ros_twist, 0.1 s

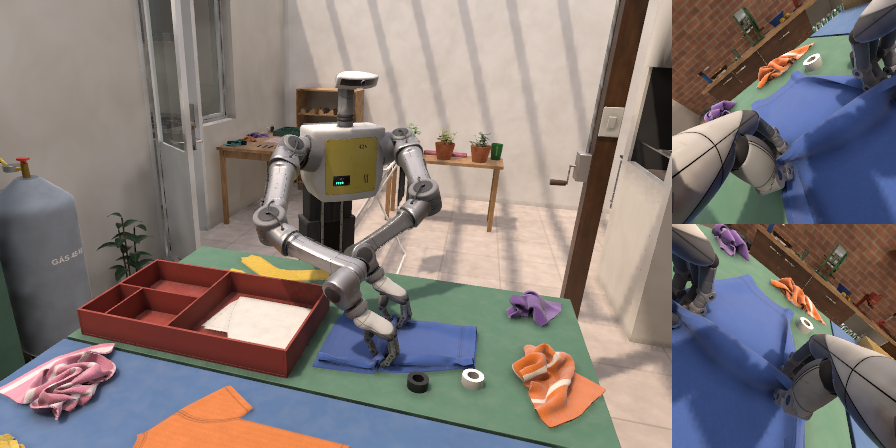R 790 -216 818, 2 2 -100, 65 76 3, 6, tips 17 42 132, 24 63 134, 6 65 135, -11 63 132. L 652 -98 818, 2 2 -100, -65 -76 -2, 6, tips 18 -45 131, 24 -66 134, 6 -67 134, -12 -66 132. Base. Camera 1731 -775 1595, -86 38 -34, 40 92 2

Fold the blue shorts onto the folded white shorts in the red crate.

right_twist: {linear: {x: -0.001, y: 0.000, z: 0.004}, angular: {x: 0.00, y: 0.00, z: 0.00}}
right_gripper: {position: 0.000}
right_thumb: {thumb_x: 0.010, thumb_y: 0.010, thumb_z: -0.006}
right_index: {index_x: 0.000, index_y: -0.016, index_z: -0.005}
right_middle: {middle_x: 0.004, middle_y: -0.010, middle_z: 0.002}
right_ring: {ring_x: -0.001, ring_y: -0.012, ring_z: -0.001}
left_twist: {linear: {x: 0.000, y: 0.000, z: 0.000}, angular: {x: 0.00, y: 0.00, z: 0.00}}
left_gripper: {position: 0.000}
left_thumb: {thumb_x: 0.000, thumb_y: 0.000, thumb_z: 0.000}
left_index: {index_x: 0.000, index_y: 0.000, index_z: 0.000}
left_middle: {middle_x: 0.000, middle_y: 0.000, middle_z: 0.000}
left_ring: {ring_x: 0.000, ring_y: 0.000, ring_z: 0.000}
cmd_vel: {linear: {x: 0.000, y: 0.000}, angular: {z: 0.00}}
